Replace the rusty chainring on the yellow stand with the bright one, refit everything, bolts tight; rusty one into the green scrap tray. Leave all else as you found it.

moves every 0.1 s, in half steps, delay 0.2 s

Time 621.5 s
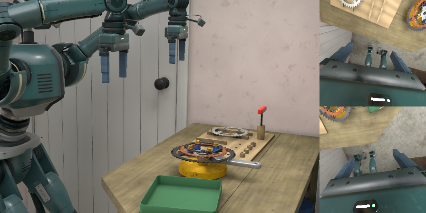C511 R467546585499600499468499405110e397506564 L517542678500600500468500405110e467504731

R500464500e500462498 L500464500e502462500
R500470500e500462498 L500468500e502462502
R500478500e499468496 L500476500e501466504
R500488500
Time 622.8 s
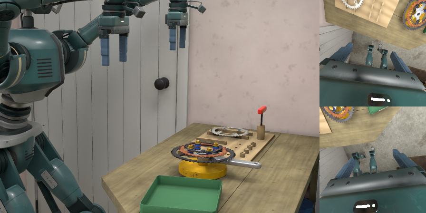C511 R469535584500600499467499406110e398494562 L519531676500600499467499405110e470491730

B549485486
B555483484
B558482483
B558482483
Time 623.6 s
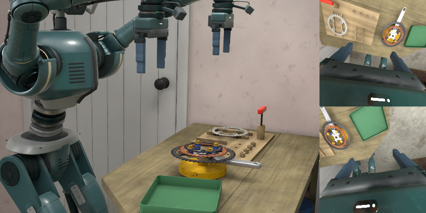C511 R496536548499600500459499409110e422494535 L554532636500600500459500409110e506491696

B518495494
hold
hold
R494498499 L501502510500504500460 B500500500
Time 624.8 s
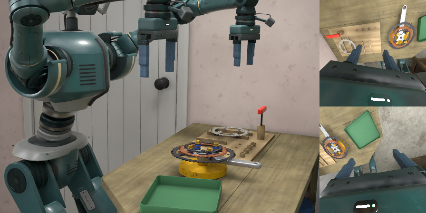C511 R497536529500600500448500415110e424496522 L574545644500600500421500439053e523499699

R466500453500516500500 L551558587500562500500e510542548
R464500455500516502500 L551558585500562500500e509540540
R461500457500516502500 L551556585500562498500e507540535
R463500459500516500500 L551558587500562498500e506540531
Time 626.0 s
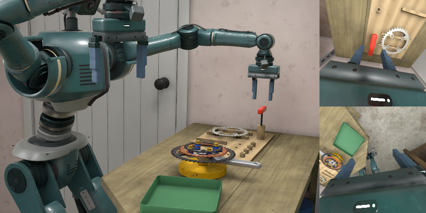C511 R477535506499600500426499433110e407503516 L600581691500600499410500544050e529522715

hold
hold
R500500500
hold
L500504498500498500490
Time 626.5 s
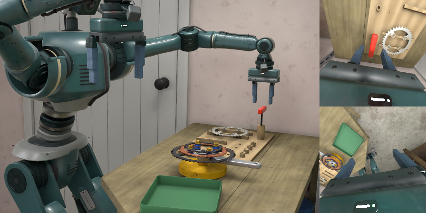C511 R476535505499600500425500434110e406504516 L600583691500600499411500545050e529524715

L500514498
L500528500502496500500
L502542502
L502552500500498500500e504518497
L500556500e504516497
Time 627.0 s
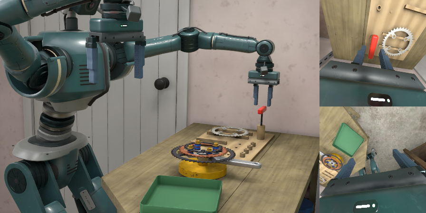C511 R476535505499600500425500434110e406504516 L600588691500600500410500543040e530527715

L500552500
L500542500
L500532500
L500524500
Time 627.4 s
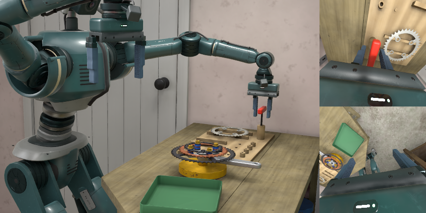C511 R476535505500600500425500434110e406504515 L600598691500600500410500543040e531530714

L500514500
L500504500
hold
L500500500500500500460
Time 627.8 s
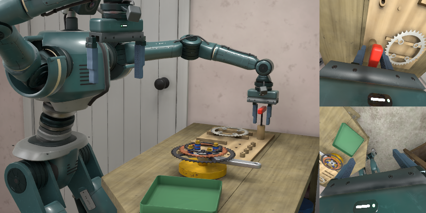C511 R476535505499600500425500434110e406504515 L600604691500600500410500543040e531532714

hold
hold
hold
hold
hold
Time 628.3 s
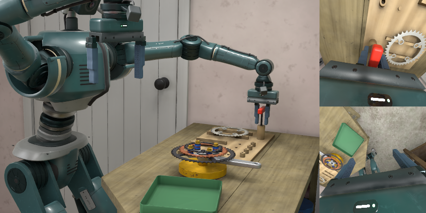C511 R476535505499600500425500434110e406504515 L600604691500600500410500543021e531532714

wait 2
L500490500
L500478500
L500460500
L500444500
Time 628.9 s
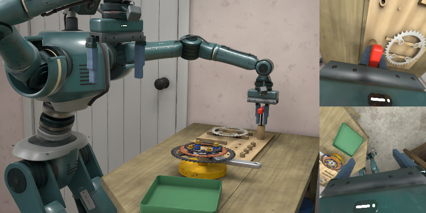C511 R476535505499600500425500434110e406504515 L600603691500600500410500543018e531532714

L500426500e494466501
L498416498e494460497
L495422493500502500500
L490440487500504500500
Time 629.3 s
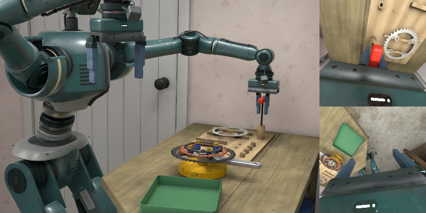C511 R476535505499600500425500434110e406504515 L601591691500600500410500543018e530527715

L478464467500512500500
L463484445502520500500
L451494425502526500500e494484503
L445498414500530502500e495480495
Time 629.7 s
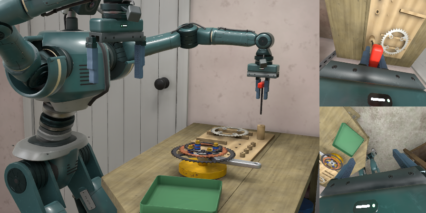C511 R476535505499600500425500434110e406504515 L598578687500600500412500547018e528521715

L441500409498532502500
L439500409498532502500
L441500411500530500500
L441502411500532500500e506488471
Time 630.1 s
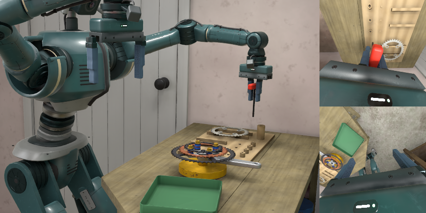C511 R476535505499600500425500434110e406504515 L585577666500600500426500568018e528517714

L441500409500532502500e507486461
L441500409500532502500e508488455
L441500409500532500500e508490453
L441500411500532500500e507490448
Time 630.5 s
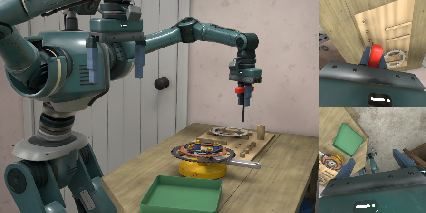C511 R476535505499600500425500434110e406504516 L572577646500600501445499583018e530515705

L441500411500530502500e506492442
L441500409498530502500e504494438
L441500409498532500500e503496434
L443500414500530500500e499498433
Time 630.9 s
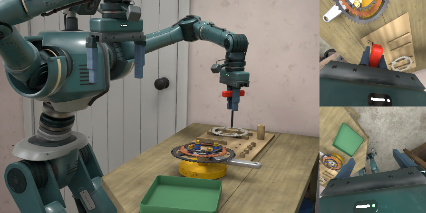C511 R476535505499600500425500434110e406504515 L559578626499600501466499594018e531513692

L451500427500526500500e496498439
L463500443498522500500e496500451
L477504463498514500500
L488508482
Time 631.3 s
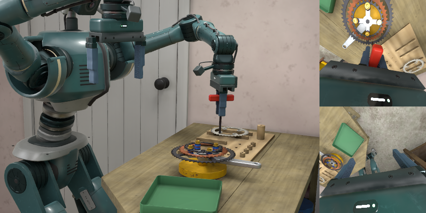C511 R476536505499600500425500434110e406504516 L548578608500600501488499599018e531512679

L497506494500502500500
hold
L500500500
hold
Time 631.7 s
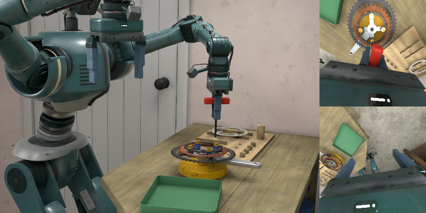C511 R476535505499600500425500434110e406504515 L545579605500600500492500600018e531513677

hold
L502508500
L504514499
L504518499
L502516500
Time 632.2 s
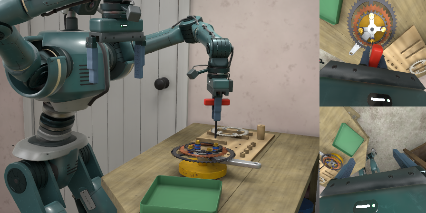C511 R476535505499600500425500434110e406504515 L546581604500600500492500600018e531514677

L500512500
L500510500
L500510500502500500500
L500508500
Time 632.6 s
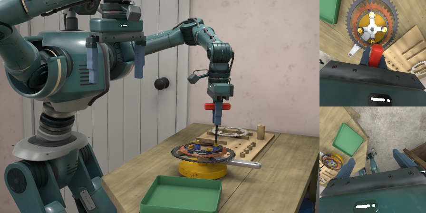C511 R476535505499600500425500434110e406504516 L546584604500600500492500600018e531516676

L502504500500500500500
hold
L500500500
hold
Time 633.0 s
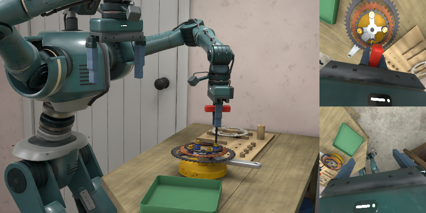C511 R476535505500600500425500434110e406504515 L546585604500600501492499600018e531517676

L500500500500498500500
L500502500500488500500
L500504500500472500500e496490497
L500504500500456498500
L502504500500444498500
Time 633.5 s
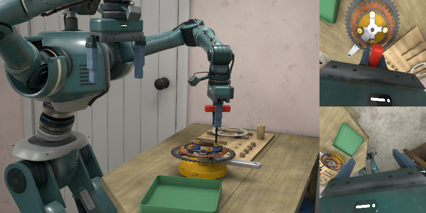C511 R476535505499600500425500434110e406504515 L546585604499600501485499599018e531516676

L502504500502438500500
L502504500502434500500
L502504500500422498500e495486495
L502504502500412498500
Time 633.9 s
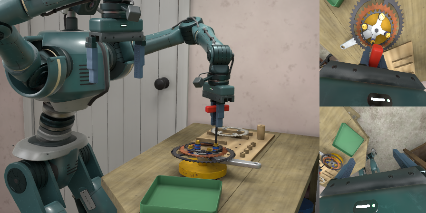C511 R476535505500600500425500434110e406504515 L546585604500600501447499585018e531514675

L502502500502406498500e491482493
L502502500502402500500
L500502502502402498500e491482491
L500502502502402498500
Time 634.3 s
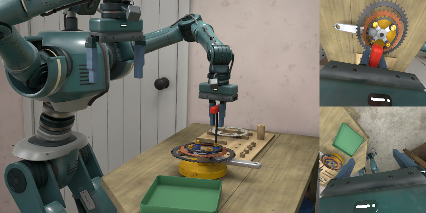C511 R476535505500600500425500434110e406504515 L546585604500600500409500542018e529511674

L500502502502402498500e489480490
L502502502502402500500
L500502502502402500500e496496497
L500500502502402498500
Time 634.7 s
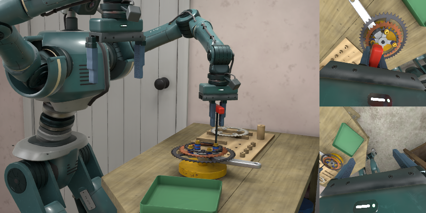C511 R476535505499600500425500434110e406504515 L546585604500600500405500469018e528508673

L500500502502406498500e500500500
L500500502500414500500
L500500502500434500500
R500500500 L500500500502458500500
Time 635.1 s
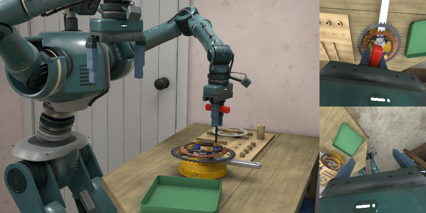C511 R476535505499600500425500433110e406504515 L546585604500600501458501409018e527506673

L500500500502480500500
hold
hold
L500496502500512500500
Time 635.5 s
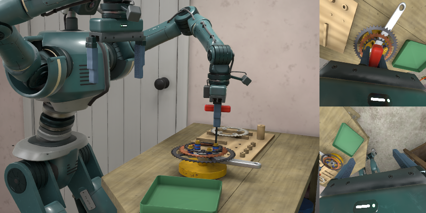C511 R476535505499600500425500434110e406504515 L546585604500600501484501401018e527506672

L500490500500520500500
L500478500502516500500
L498468500502512500500
L492474497500530500500
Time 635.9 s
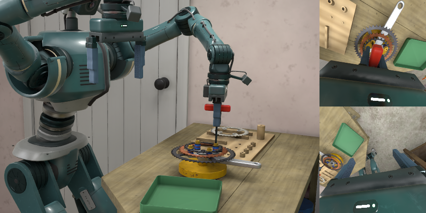C511 R476535505499600500425500434110e406504516 L546584605500600501475501403018e527506673

L486486496500556500500e501500504
L479496493500580502500e504506503
L473500490500598502500e506512501
L471500490500604502500e506514501
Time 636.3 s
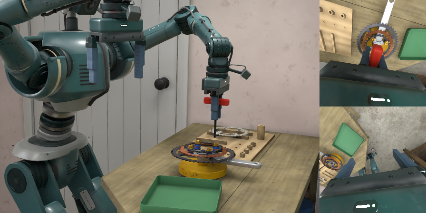C511 R476535505499600500425500433110e406504515 L544579604500600501446501416018e527506673

L471500490500606502500e506514501
L473500490498606502500e506514499
L471500490500606502500e506516499
L471500490500606502500e505514495
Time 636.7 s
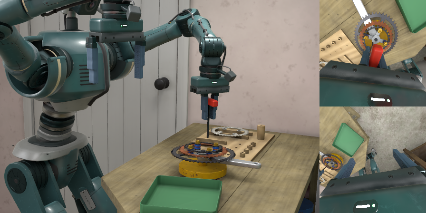C511 R476535505499600500425500434110e406504515 L538579602500600501402500479018e528509674

L471500490500608502500e504514497
L473502490500608500500e505514495
L473500490498606500500e503512492
L473500490500602502500e503512494
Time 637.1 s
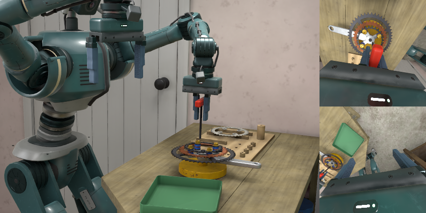C511 R476535505499600500425500434110e406504515 L532579600499600501413499548018e529511673

L475500493500594502500e503514492
L481500493500572502500e503512494
L488500496500546500500e501506496
L494500497500522500500e500502498
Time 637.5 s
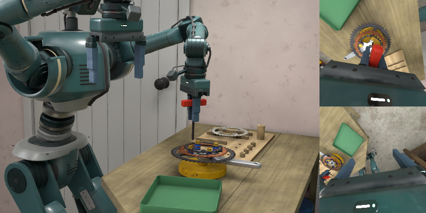C511 R476535505499600500425500434110e406504515 L527579598500600501471499596018e530514671

hold
hold
hold
L502506500498500500500
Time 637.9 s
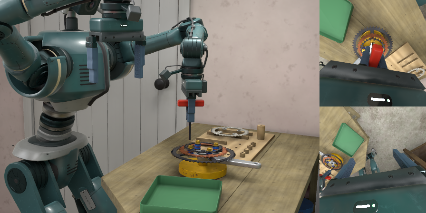C511 R476535505499600500425500434110e406504516 L525580597500600501492499600018e530515670

L504514503
L504518503498500500500
L504516501
L502512500
L500510500
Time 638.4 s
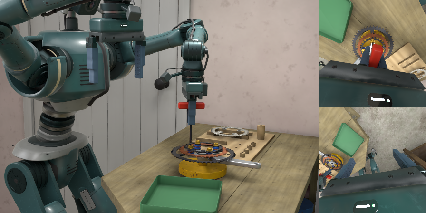C511 R476535505499600500425500434110e406504515 L526583597500600500492500600018e531517671

L500510500
L500508500
hold
hold
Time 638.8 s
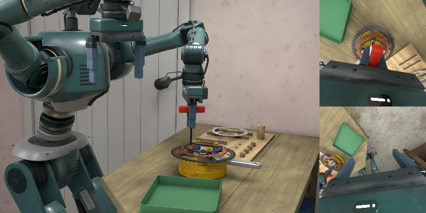C511 R476535505499600500425500434110e406504515 L526585597500600500492500600018e531518671

L500504500500486500500
L500506500500470500500
L500506500500456500500e496490497
L500506500500444500500
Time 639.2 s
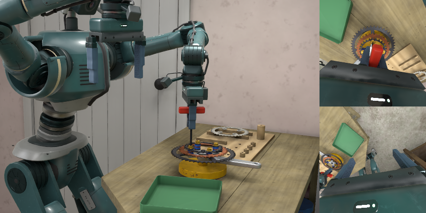C511 R476535505500600500425500434110e406504515 L526585597500600500485500599018e531518671

L502506500500438500500
L502506500500434500500
L502506500500424500500e494486497
L502504500500412500500
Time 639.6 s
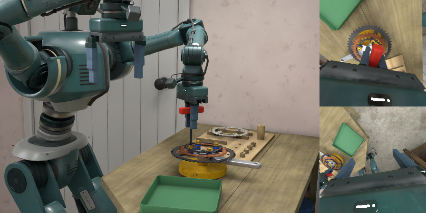C511 R476535505500600500425500434110e406504515 L526585597500600499446501584018e530516671

L500504502500404500500
L500504502502402500500e493482495
L500504502502402500500
L500504502502400500500e491482493
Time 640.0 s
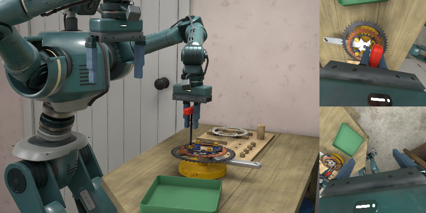C511 R476535505499600500425500434110e406504516 L526585597500600499406501533018e529512670

L502504502500400500500
L502504502500402500500e489478492
L500504502502402500500
L500502502502402500500e487480490
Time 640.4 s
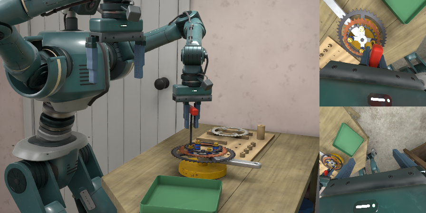C511 R476535505500600500425500434110e406504515 L526585597501600499405500469018e527509669

L500502502500404500500
L502502502500412500500e487480492
L502502502500434500500
L502502502502458500500
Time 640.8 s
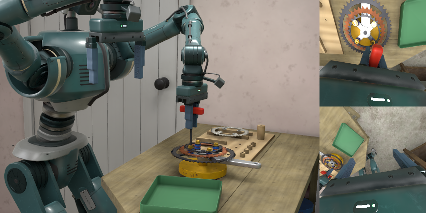C511 R476535505499600500425500434110e406504515 L526585597501600499458499409018e524503668

L500502502502480500500
hold
hold
L500498502500512500500
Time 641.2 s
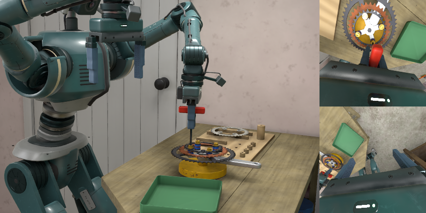C511 R476535505499600500425500434110e406504515 L526585597500600499484499401018e523502667

L500494502500520500500
L500480502502516500500e496492501
L502468502502514500500e494486503
L501472504500532500500e499494510
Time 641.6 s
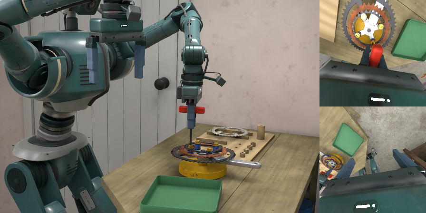C511 R476535505499600500425500434110e406504515 L526584597500600499477499403018e524503668

L503484508500556500500e508506515
L506494513500580500500e513514520
L508498515500598500500e517522522
L508500517500604500500e517524522
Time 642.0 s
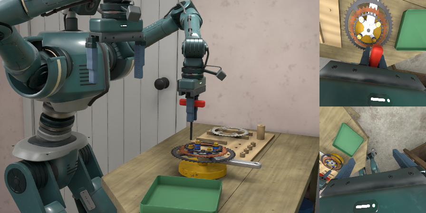C511 R476535505499600500425500433110e406504516 L527579599500600500446500416018e525502671

L508500517500606500500e515522522
L506500517500606500500e515522522
L506500517500606500500e513522522
L508500517500606500500e512520520
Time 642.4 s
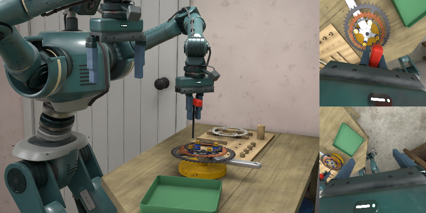C511 R476535505499600500425500434110e406504516 L528579603500600500402500479018e528508676

L508502517500606500500e512520520
L508500515500606500500e510518519
L506500517500606500500e508518519
L506500517500602500500e507516521
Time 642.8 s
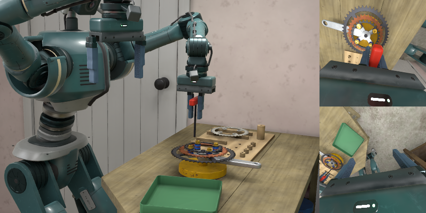C511 R476535505500600500425500434110e406504515 L530580607500600500417500556018e531512681

L506500515500596500500e508516519
L507500511500574500500e504510513
L503500506500546500500
L501500504500522498500
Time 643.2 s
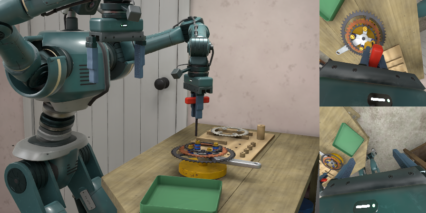C511 R476535505500600500425500433110e406504515 L531580610500600500470500595018e532515684

hold
L500498500500502500500
hold
L500500500
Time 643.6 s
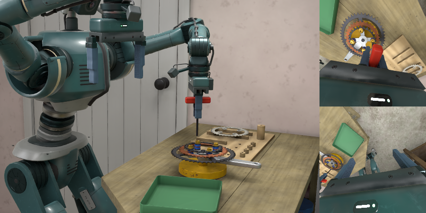C511 R476535505499600500425500434110e406504515 L532580611501600500492500600018e532516685

hold
L502508500
L504514501
L504516501
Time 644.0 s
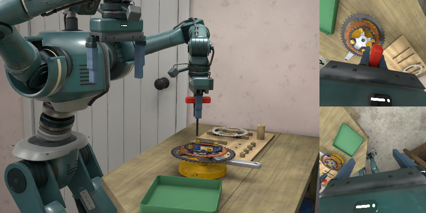C511 R476535505499600500425500434110e406504515 L532580611500600500492500600018e532516685

L504514501
L502512500
L500510500
L500510500
